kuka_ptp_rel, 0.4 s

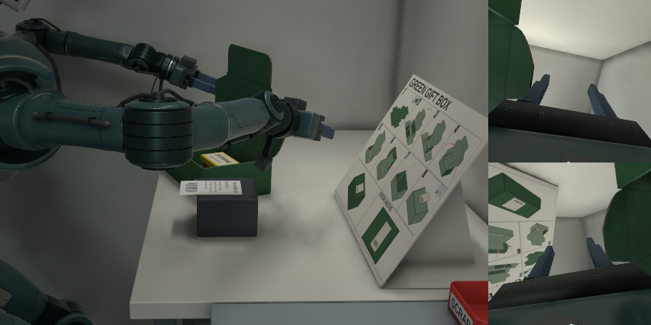R joints 103 65 -107 107 -120 17 36, 601 -223 166, 80 48 -35, -52 86 -1, 62. L joints 105 67 -110 108 -124 16 41, 600 236 165, 82 -46 -34, 49 87 0, 74. Torso joints 249. Base. Camera -55 -1264 487, 42 86 -30, 90 -43 2

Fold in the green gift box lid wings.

L: PTP_REL {A1 0.03, A2 0.00, A3 -0.03, A4 0.00, A5 0.05, A6 -0.05, A7 -0.08}
L: GRIP(67.7)
